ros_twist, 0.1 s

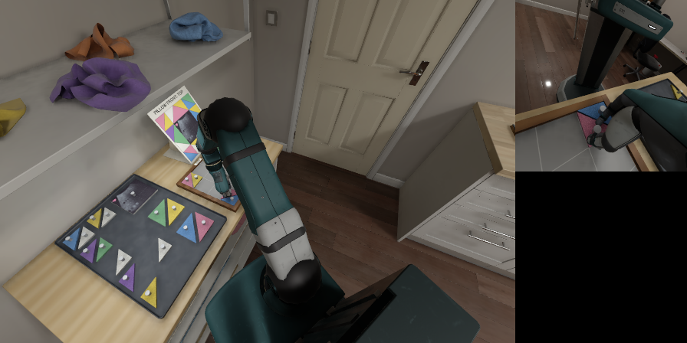R 497 -60 40, 12 -29 -95, -87 44 -24, 10, tips 15 28 125, 16 62 125, 7 44 71. Base. Camera 4 129 769, 54 -37 -76, -56 -83 0

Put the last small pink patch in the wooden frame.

twist: {linear: {x: -0.008, y: 0.006, z: 0.063}, angular: {x: 0.00, y: 0.00, z: 0.00}}
gripper: {position: 0.012}
thumb: {thumb_x: -0.002, thumb_y: -0.007, thumb_z: -0.010}
index: {index_x: -0.008, index_y: 0.021, index_z: -0.004}
middle: {middle_x: 0.000, middle_y: 0.000, middle_z: 0.000}
cmd_vel: {linear: {x: 0.000, y: 0.000}, angular: {z: 0.00}}
